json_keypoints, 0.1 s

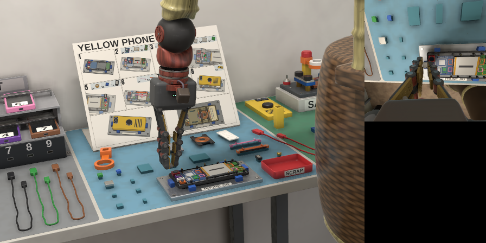R 480 265 871, 4 12 -99, -21 -97 -12, 10. Base. Camera -623 825 1386, 83 -45 -33, -50 -87 -7
{"arm": {"points": [475.8, 251.4, 990.3, 483.2, 279.9, 872.9, 476.9, 250.5, 869.3]}, "base": [0.0, 0.0, 0.000]}

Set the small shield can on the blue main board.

{"arm": {"points": [447.7, 224.4, 987.3, 456.1, 256.3, 871.0, 450.6, 229.0, 866.6]}, "base": [0.1, 0.0, 0.000]}
